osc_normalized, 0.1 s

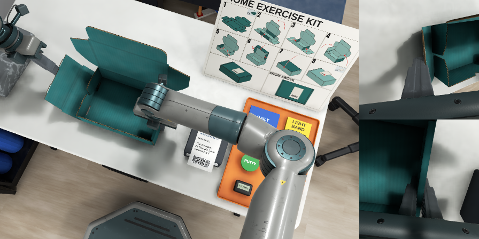R 542 54 757, 0 1 -100, 0 -100 -1, 9. L 578 399 848, 0 -42 -91, 4 -91 42, 0. Base. Camera 317 -93 1767, 25 9 -96, 33 -94 0

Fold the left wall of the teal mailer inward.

[0.000, 0.000, 0.000, 0.000, 0.000, 0.000, 1.00, 0.001, -0.109, 0.033, 0.000, 0.000, 0.000, 1.00, 0.000, 0.000, 0.000]
